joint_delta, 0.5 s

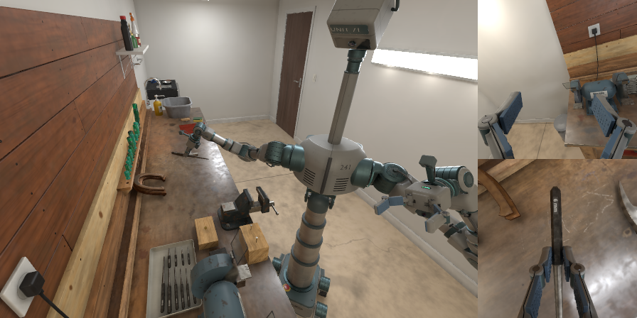R joints -50 37 100 87 -134 90 11, -79 -846 158, 6 -50 -86, -99 -15 1, 16. L joints 67 51 -19 134 -113 72 12, 454 163 508, 80 -58 -15, -59 -72 -37, 96. Torso joints 436. Base. Camera 932 -19 871, -79 -35 -51, -42 91 1

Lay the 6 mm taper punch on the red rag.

R500499501502500501500484 L500501501501500500501500 B417420486
